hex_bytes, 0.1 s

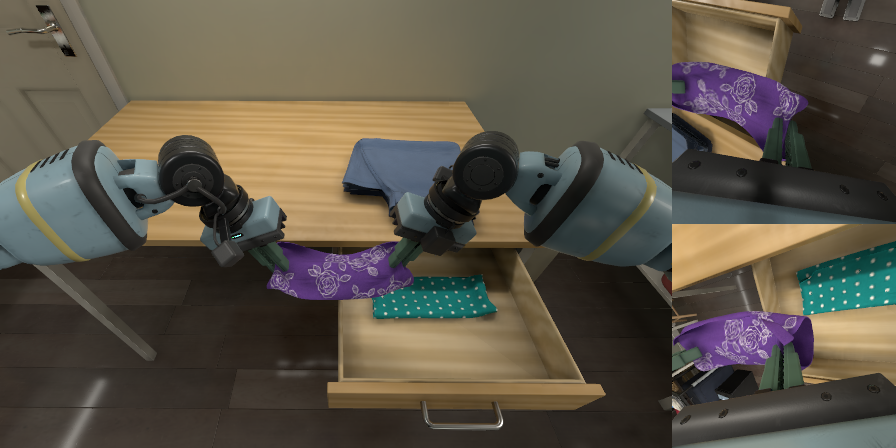R 105 410 314, -39 92 0, 92 39 2, 3. L -96 411 307, 39 92 1, -92 39 -2, 6. Base. Head 0 46. Camera 1284, 0 72 70, 100 0 0

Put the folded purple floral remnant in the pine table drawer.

800800800800800800FE1800800800800800800F477EF732802800800
